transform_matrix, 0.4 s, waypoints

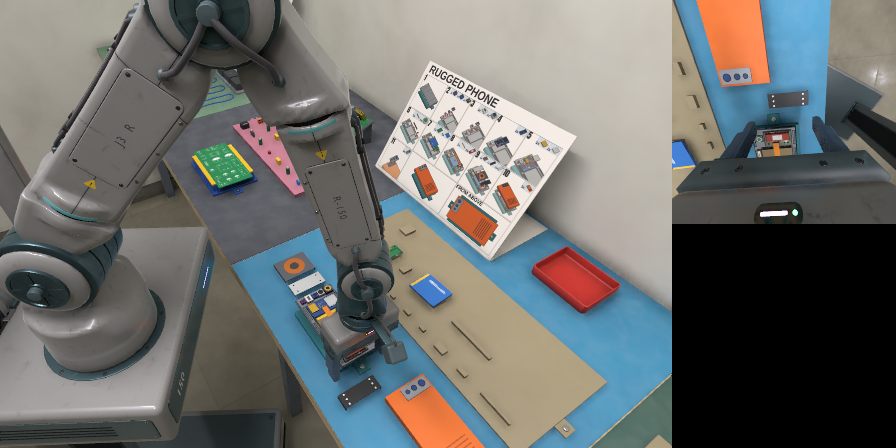R 430 -5 867, 0 0 -100, -86 -50 0, 80. Base. Camera 380 -394 1523, 3 74 -68, 100 -4 0
matrix: 0.502 -0.865 -0.005 0.430 -0.865 -0.502 0.002 -0.005 -0.004 0.003 -1.000 0.867; gripper: 0.080
base: 0.000 0.000 0.000

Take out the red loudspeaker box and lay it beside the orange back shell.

matrix: 0.501 -0.865 -0.005 0.427 -0.865 -0.501 -0.001 0.028 -0.001 0.005 -1.000 0.863; gripper: 0.044
